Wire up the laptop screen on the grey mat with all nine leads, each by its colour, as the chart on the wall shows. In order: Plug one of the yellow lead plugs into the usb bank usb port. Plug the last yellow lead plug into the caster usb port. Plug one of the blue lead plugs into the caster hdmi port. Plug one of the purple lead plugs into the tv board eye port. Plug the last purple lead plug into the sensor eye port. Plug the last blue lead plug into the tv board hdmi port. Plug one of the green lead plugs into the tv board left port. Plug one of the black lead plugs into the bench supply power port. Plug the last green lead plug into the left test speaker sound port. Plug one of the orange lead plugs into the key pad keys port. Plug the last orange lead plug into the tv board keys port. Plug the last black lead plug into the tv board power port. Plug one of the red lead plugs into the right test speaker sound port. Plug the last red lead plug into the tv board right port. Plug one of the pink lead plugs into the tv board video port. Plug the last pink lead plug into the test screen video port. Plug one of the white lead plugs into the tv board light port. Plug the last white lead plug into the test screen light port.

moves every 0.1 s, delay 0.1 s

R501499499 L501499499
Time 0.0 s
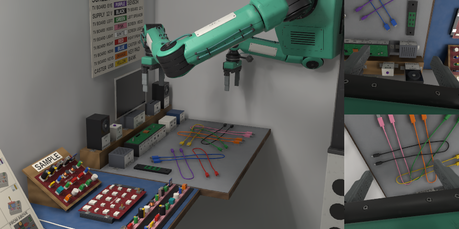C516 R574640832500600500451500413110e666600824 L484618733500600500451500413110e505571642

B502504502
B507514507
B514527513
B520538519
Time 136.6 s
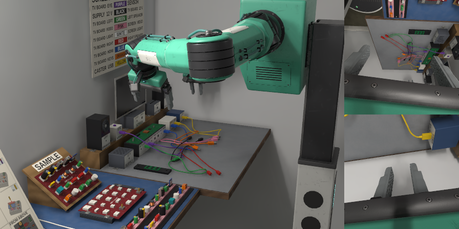C516 R534654859514591540406500534030e616581827 L488606632516586548412490546110e524549524

R500494498
hold
hold
R499503488500499500500
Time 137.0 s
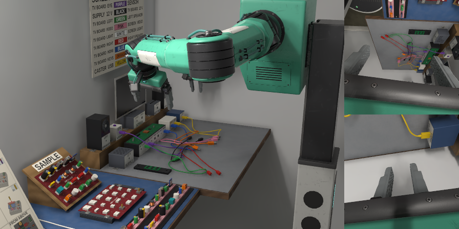C516 R533651858514590540406500534030e616580827 L488606632516586548412490546110e524549524

R496507475e494504499
R494511463502498499500
R491513454503497499500
R490516447502497499500
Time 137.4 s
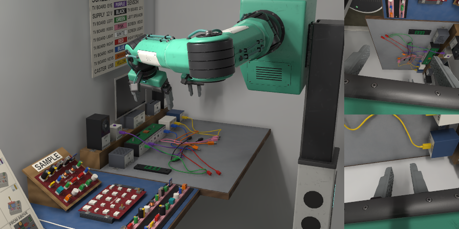C516 R531655846514590542405500531030e615582827 L488606632516586548412490546110e524549524

R490516447502497499497
R490517447502497499497
R490517447502497500500e479524488
R491520450502497500500e478524486
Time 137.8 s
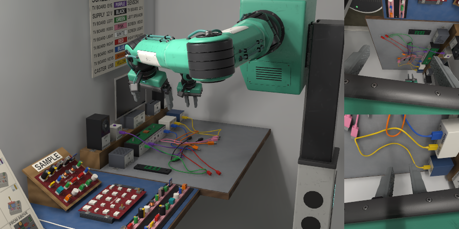C516 R526663823513588546404500527027e608592823 L488606632516586548412490546110e524549524

R492525456502497499500e479526483
R497537475e486523484
R501545496e494518488
R504540507e498513491
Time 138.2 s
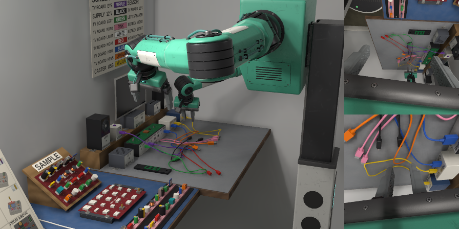C516 R522676809513587548403501524027e600603816 L487606632516586549412490546110e524549524

R503528508500499501500e499508494 L502499501
R502513505
R502503501
hold
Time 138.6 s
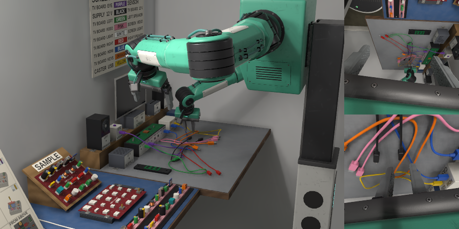C516 R523687811512587548403500523027e599606814 L488606632516586548412490546110e524549524

hold
R499502497495503501500
R498505492489506503495
R497508488484508505500
